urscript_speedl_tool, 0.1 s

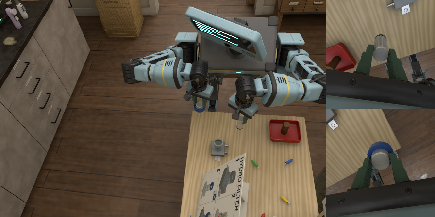R 39 1093 817, 0 100 -1, -89 0 45, 35. L 208 1076 706, 1 100 1, -72 0 69, 28. Base. Camera 1235, -10 80 59, 99 12 0

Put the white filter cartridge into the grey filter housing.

speedl(in_tool([0.000, 0.000, 0.000, 0.00, 0.00, 0.00]), a=5) # right
rq_move(254) # right
speedl(in_tool([0.219, 0.059, 0.001, 0.00, 0.00, 0.00]), a=5) # left
rq_move(255) # left
set_base([0.000, 0.000, 0.00])
